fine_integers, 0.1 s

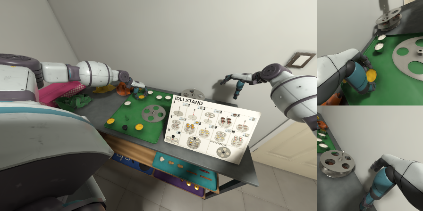R 960 104 194, 11 18 -98, 52 83 21, 119, tips 21 -14 152, 30 130 154, 6 130 154. L 602 662 46, 0 0 -100, -98 21 -1, 46, tips 21 -26 153, 34 -93 154, 9 -93 154. Base. Head 42 43. Camera 161 55 628, 54 49 -69, 67 -74 0
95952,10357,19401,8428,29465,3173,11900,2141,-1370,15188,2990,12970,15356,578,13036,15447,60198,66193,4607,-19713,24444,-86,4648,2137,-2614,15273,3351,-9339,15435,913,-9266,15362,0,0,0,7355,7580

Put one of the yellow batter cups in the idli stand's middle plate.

95947,10348,19411,8428,29464,3174,11900,2125,-1353,15192,2996,12954,15362,572,13023,15453,60459,65755,6507,-19712,24440,-87,3169,2244,-4111,15072,3251,-8354,15334,910,-8384,15263,-2,0,-1,7347,7569
